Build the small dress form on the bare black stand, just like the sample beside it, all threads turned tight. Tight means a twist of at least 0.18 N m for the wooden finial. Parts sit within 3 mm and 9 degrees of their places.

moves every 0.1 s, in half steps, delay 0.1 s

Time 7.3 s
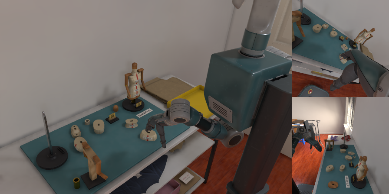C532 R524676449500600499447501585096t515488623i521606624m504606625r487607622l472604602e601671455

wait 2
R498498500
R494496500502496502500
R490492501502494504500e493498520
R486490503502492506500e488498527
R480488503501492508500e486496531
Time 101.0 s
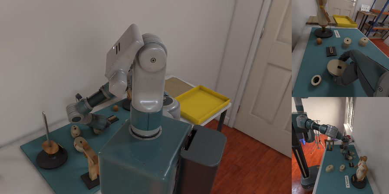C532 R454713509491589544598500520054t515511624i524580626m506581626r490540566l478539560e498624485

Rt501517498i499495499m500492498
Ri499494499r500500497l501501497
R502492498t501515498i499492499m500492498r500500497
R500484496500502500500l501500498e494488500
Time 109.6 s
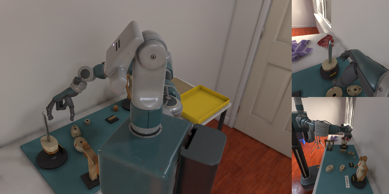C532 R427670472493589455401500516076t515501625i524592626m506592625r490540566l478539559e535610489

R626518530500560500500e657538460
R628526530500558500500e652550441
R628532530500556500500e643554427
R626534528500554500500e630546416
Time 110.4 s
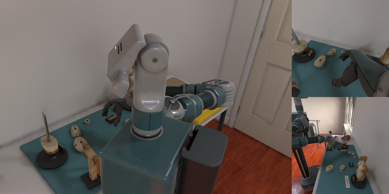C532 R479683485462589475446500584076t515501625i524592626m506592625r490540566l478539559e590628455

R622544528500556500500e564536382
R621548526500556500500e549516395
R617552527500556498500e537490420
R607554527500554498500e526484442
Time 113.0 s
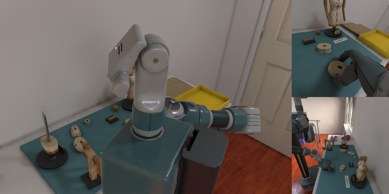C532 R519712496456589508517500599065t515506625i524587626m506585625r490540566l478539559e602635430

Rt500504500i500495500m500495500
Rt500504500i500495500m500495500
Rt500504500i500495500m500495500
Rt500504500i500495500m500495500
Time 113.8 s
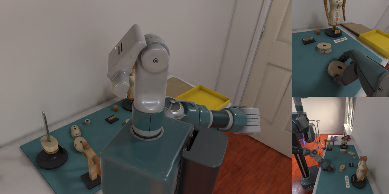C532 R519712496456589508517500599051t515511625i524576626m506579625r490540566l478539559e602636431

Rt501513499i499496499m500494499r500500497l500500498
Rt501518498i499495499m500492498l501500497
R500494500t501516498i499494499r500500497
R498486500500498500500t501516498i499492499m500492498r500500497l501501498e501474516
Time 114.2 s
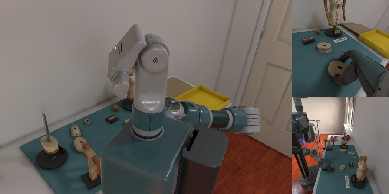C532 R519712496456589508517500599048t515513624i524576625m506577625r490540563l479540557e602636431

R486472497500488500500t501515498r500500497l500500498e498448536
R468458492500478500500r500500497l500500498e493430550
R437440486500466500500r500500497l500500498e484422563
R411428478500456500500
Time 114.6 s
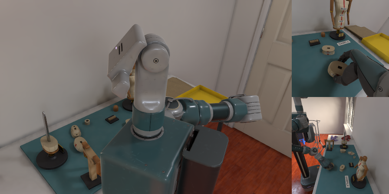C532 R513704495455589501503500600048t515513624i524575625m507577625r490540560l479540554e601622440

R395422473500452500500r500501497l500501498
R392424471500454500500
R392424471500454500500
R392426471500452500500r499501499l500501499
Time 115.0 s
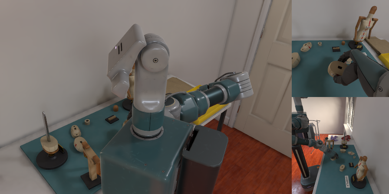C532 R494690490457589488473500596048t515513624i524575625m507577625r491541557l478541552e594611451

R390426471500448500500
R389424473500446502500
R391426473500446502500r500502499l500500499e436484556
R391428473502444502500e434512556
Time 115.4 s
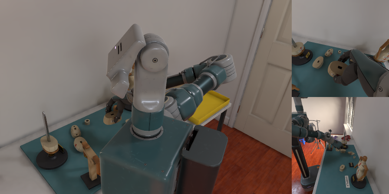C532 R469673483466589471435501576048t515513624i524575625m507577625r490542556l478542551e578601468

R391428473500438502500e426542559
R392428471500434502500
R392428467500432502500
R396434465500430500500
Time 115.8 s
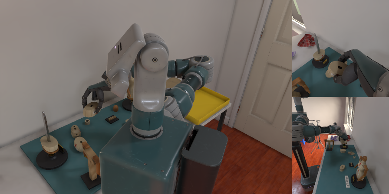C532 R447658477482589458408500539048t515513624i524575625m507577625r490543556l478542551e560612481

R402440464500430500500
R406446460500430502500
R413452454500430502500
R417458449502430502500
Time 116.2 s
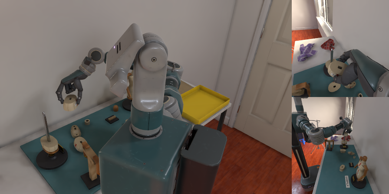C532 R429648471502589454400500496048t515513624i524575625m507577625r490543556l478542551e536621488

R421464443502432500500
R428472439502432500500
R439486444500438500500
R453500453500446500500e390486463
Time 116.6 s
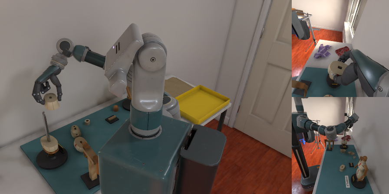C532 R414642460523589461415499448048t515513624i524575625m507577625r490543556l478542551e502625486

R472510470500460500500e426484471
R487516483502474502500
R496514494502488500500
R500506496500496500500
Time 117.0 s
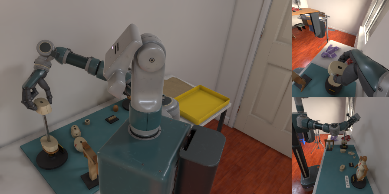C532 R408645455533589468431499427048t515513624i524575625m507577625r490543556l478542551e485623480

hold
hold
hold
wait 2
R504498494
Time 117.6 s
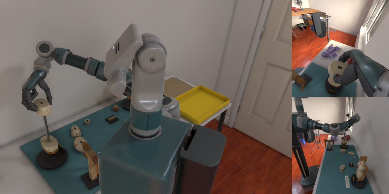C532 R408645455533589468431499427048t515513624i524575625m507577625r490543556l478542551e485623479

hold
hold
hold
R500502496
R500504494498500498500
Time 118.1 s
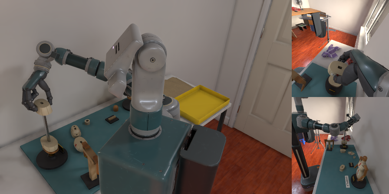C532 R409645455532589468431499427048t515513624i524575625m507577625r490543556l478542551e485623480

R500506494
R500506496
R502506496
R502508496
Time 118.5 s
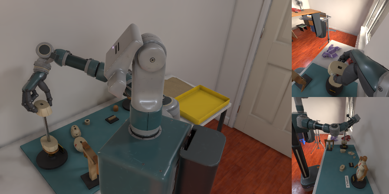C532 R409646454533588467431499427048t515513624i524575625m507577625r490543556l478542551e485624479

R502510496
R500510496
hold
hold
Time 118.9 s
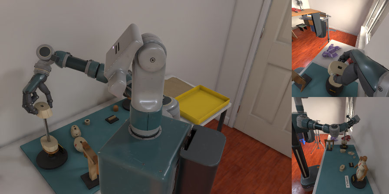C532 R409648454533588467431499427048t515513624i524575625m507577625r490543556l478542551e485625479

hold
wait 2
R502504498
R502514498502500502500
R502524498
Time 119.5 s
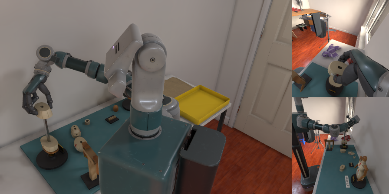C532 R409649454533588467431499427048t515513624i524575625m507577625r490543556l478542551e485625479

R502534496
R502556496
R502576496
R502594498e504536494
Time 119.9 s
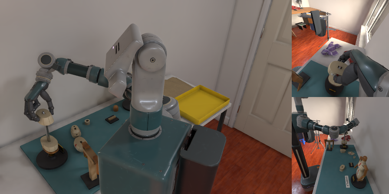C532 R409661454533589468431499427048t515513624i524575625m507577625r490543556l478542551e487631479

R500602498e501536492
R500596496e499536490
R502580496
R502556496
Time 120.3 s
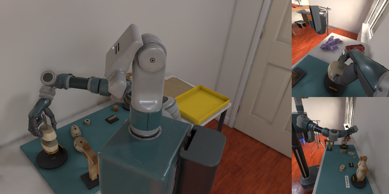C532 R409681454533589468431499427048t515513624i524575625m507577625r490543556l478542551e488638477

R502536496
R500516496
R500504498
hold
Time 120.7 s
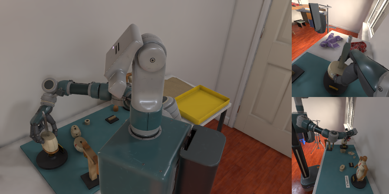C532 R409686454533589468431499427048t515513624i524575625m507577625r490543556l478542551e487641477

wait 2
Rt500508499i500496499m499496499
Rt499500500i500499500m500499500
Rt500499500i500501500m500501500
Rt500499500i500502500m500502500
Rt500498500i500503500m500503500
Rt500497500i500503500m500503500
Rt500492500i500510500m500508500r500498504l500499503
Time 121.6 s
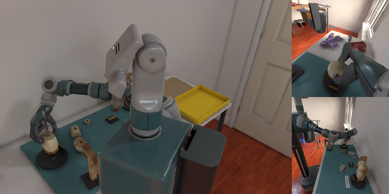C532 R409686454533589468431499427055t515510624i524578625m506580625r490543556l478542551e487641477

Rt500495500i500510500m500508500
Rm500506500r500498507l501498506
Rl501499503
R502486498500504500500
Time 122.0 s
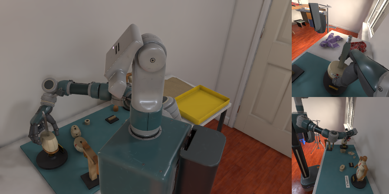C532 R409686454533589468431499427068t515505624i524588625m506588625r490541562l478539556e487641477

R502462500500512500500r500500502l500500502
R502428504500524500500r500500502
R501394508500534500500r500500502e540458529
R505372514500544500500r500500502l500500502e550448533
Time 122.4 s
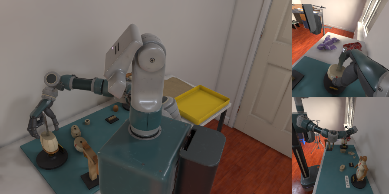C532 R409673455527589463421499439068t515505624i524588625m506588625r490541565l478539558e493636481

R509366521500550500500e556446532
R522378527500554500500l501500501
R542396537500560500500
R567422546500566500500
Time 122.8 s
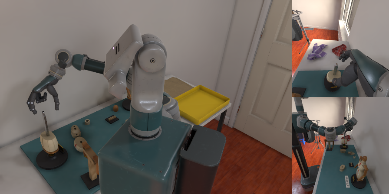C532 R412647462511589456403499474068t515505624i524588625m506588625r490541566l479539559e509625487

R587448556500570500500
R600474560498570500500
R610496561498570500500
R616514561500568500500
